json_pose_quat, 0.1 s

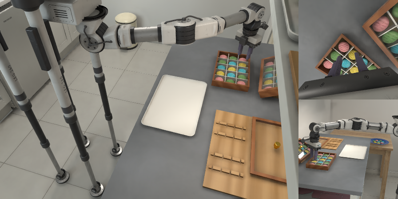R 859 346 67, 4 4 -100, 82 -58 1, 39. Base. Camera 738 -783 758, -24 68 -69, 95 31 -2
{"arm": {"position": [0.859, 0.346, 0.067], "rotation": [0.010, -0.888, -0.459, -0.027], "gripper": 0.039}, "base": [0.000, 0.000, 0.000]}

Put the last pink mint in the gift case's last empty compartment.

{"arm": {"position": [0.861, 0.318, 0.069], "rotation": [0.009, -0.849, -0.527, -0.017], "gripper": 0.000}}
